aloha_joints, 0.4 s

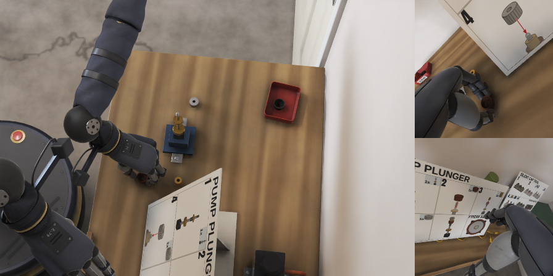R joints 97 14 -74 81 -120 93 -118, 622 -8 311, 0 0 -100, 100 0 0, 96, tips 15 -12 123, 21 106 124, 4 106 125, -13 107 122, -28 104 102. L joints 75 48 -101 116 35 -84 106, 510 220 16, -1 0 -100, -88 -47 0, 23, tips 15 -27 124, 24 -66 125, 7 -66 125, -10 -41 66, -21 -39 59. Torso joints 719. Base. Camera 927 -73 1360, -25 31 -92, 77 64 1
[1.317, 0.843, -1.758, 2.020, 0.609, -1.459, 1.850, 0.24, 0.015, -0.027, 0.124, 0.024, -0.066, 0.125, 0.007, -0.066, 0.125, -0.010, -0.041, 0.066, -0.021, -0.039, 0.059, 1.694, 0.251, -1.286, 1.416, -2.091, 1.619, -2.063, 1.00, 0.015, -0.012, 0.123, 0.021, 0.106, 0.124, 0.004, 0.106, 0.125, -0.013, 0.107, 0.122, -0.028, 0.104, 0.102, 0.719, 0.000, 0.000, 0.000]

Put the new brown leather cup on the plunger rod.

[1.317, 0.844, -1.758, 2.020, 0.609, -1.459, 1.849, 0.05, 0.015, -0.031, 0.124, 0.023, -0.063, 0.125, 0.007, -0.062, 0.125, -0.010, -0.040, 0.065, -0.021, -0.039, 0.060, 1.694, 0.251, -1.286, 1.416, -2.091, 1.619, -2.063, 1.00, 0.015, -0.012, 0.123, 0.021, 0.106, 0.124, 0.004, 0.106, 0.125, -0.013, 0.107, 0.122, -0.028, 0.104, 0.102, 0.719, 0.000, 0.000, 0.000]
